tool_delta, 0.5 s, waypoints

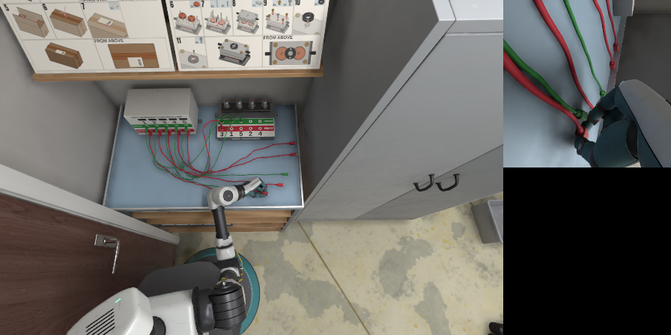R 38 1182 312, 69 67 -27, 37 0 93, 0, tips 15 38 122, 16 59 124, 7 44 64, -10 42 57, -22 41 52. Base. Camera 2094, -1 94 34, 100 1 0

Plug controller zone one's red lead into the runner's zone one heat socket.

R498548443491540518500t501509497i502488496m500502498r500501498l500501499 B500500500
